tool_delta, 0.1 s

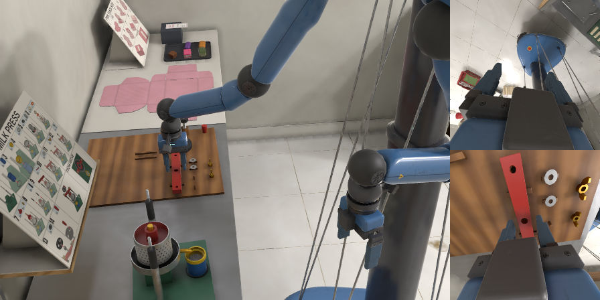R -224 1063 1464, 0 100 0, 100 0 10, 46. L 252 870 859, 0 100 0, -39 0 92, 94. Base. Camera 1115, -3 57 82, 100 5 0

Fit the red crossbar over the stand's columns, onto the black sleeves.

R500499514500500500499 L500500500 B500500500
